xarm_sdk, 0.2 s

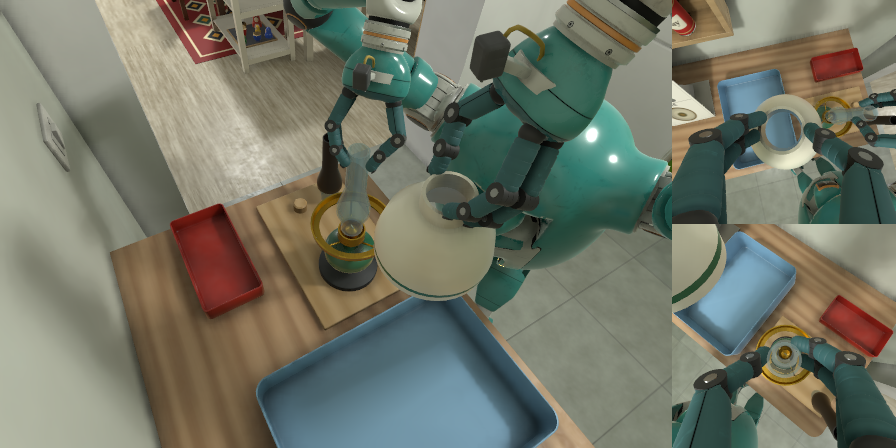R 388 -210 327, 44 13 -89, 28 -96 0, 24, tips 0 -22 145, 12 15 146, -12 22 146. L 473 -52 449, 33 -26 -91, -64 -77 -1, 43, tips 0 30 145, 12 -27 146, -12 -33 147. Base. Camera 744 -2 721, -49 -33 -81, -59 80 3
right.set_servo_cartesian([387.8, -209.7, 326.5, 179.9, -27.6, 16.0])
right.set_gripper_position(159)
right.move_thumb(0.0, -21.9, 145.2)
right.move_index(11.5, 15.5, 146.1)
right.move_middle(-11.5, 21.9, 146.2)
left.set_servo_cartesian([473.1, -52.0, 448.9, -179.4, -24.9, -40.3])
left.set_gripper_position(290)
left.move_thumb(0.0, 30.3, 145.4)
left.move_index(11.5, -26.8, 146.5)
left.move_middle(-11.5, -32.9, 146.8)
base.move(0.0, 0.0, 0.0)

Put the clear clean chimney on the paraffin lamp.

right.set_servo_cartesian([386.9, -210.0, 322.2, 179.7, -27.0, 16.1])
right.set_gripper_position(58)
right.move_thumb(0.0, -8.6, 140.8)
right.move_index(11.5, 6.5, 143.0)
right.move_middle(-11.5, 10.1, 142.3)
left.set_servo_cartesian([472.7, -51.8, 449.6, -179.4, -24.9, -40.3])
left.set_gripper_position(191)
left.move_thumb(0.0, 15.3, 141.4)
left.move_index(11.5, -21.9, 145.5)
left.move_middle(-11.5, -15.2, 142.1)
